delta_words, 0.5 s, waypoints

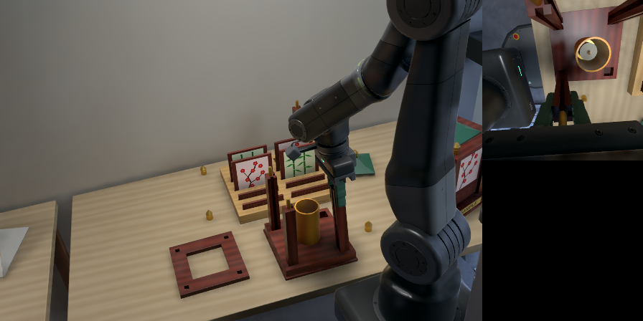R 144 718 876, 8 100 -5, -25 7 96, 24. Camera 899, -6 56 83, 99 10 0

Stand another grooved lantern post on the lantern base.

R right 13 down 15 near 8 tipaway 3 tipleft 5 close 24
